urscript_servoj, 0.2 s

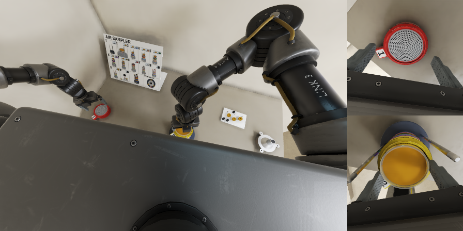R joints 92 -11 -114 124 -69 -12 25, 289 -3 187, 0 0 -100, 29 -96 0, 87. L joints 79 75 -122 93 -47 -5 -42, 357 578 78, 0 0 -100, 51 -86 0, 110. Torso joints 878. Base. Camera 108 12 750, 39 8 -92, 20 -98 0
servoj([1.5987, -0.1905, -1.9926, 2.1633, -1.1957, -0.2098, 0.4391]) # right
rq_move(53) # right
servoj([1.3802, 1.3023, -2.1360, 1.6202, -0.8230, -0.0834, -0.7344]) # left
rq_move(0) # left
set_torso([0.878])
set_base([0.000, 0.000, 0.0000])

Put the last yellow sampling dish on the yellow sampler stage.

servoj([1.5984, -0.1904, -1.9926, 2.1600, -1.1953, -0.2081, 0.4358]) # right
rq_move(27) # right
servoj([1.3175, 1.2678, -2.1420, 1.5853, -0.7576, -0.0846, -0.7305]) # left
set_base([0.000, 0.000, 0.0004])
